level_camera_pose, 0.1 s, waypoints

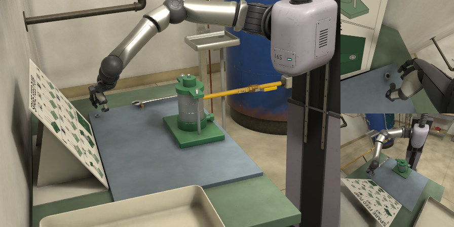R -294 624 1458, 0 100 0, -65 0 76, 21, tips 13 16 90, 14 63 92, 5 37 62, -8 34 55. Base. Camera 658, -3 41 91, 100 8 0
R426656614500600500435500576021t500500500i500500500m500500500r500500500 B500500500

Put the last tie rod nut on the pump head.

R426656615500600500435500576021
